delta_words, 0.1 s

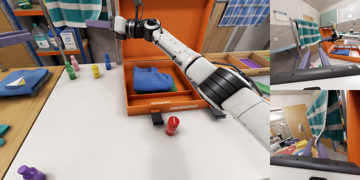R -182 141 564, -94 0 33, 30 42 85, 23. L -389 151 462, 75 0 66, 66 0 -75, 36. Base. Head -5 42. Camera 1178, 0 67 74, 100 0 0

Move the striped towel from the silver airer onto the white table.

R right 0 tipaway 0 close 23 L right 0 B500500500
